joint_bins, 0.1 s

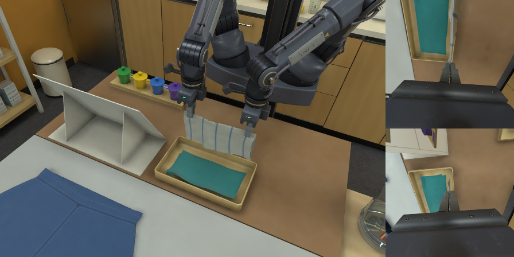R joints -38 46 -39 95 8 50 92, 490 -132 183, 0 -1 -100, -100 -1 0, 2. L joints -10 44 13 92 -33 57 -47, 488 71 184, 0 0 -100, -100 -2 0, 2. Torso joints 586. Base. Camera 1170 180 822, -66 -30 -69, -43 90 3

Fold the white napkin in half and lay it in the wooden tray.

132 133 131 126 130 124 127 11 129 133 126 127 126 124 128 11 128 128 128 128
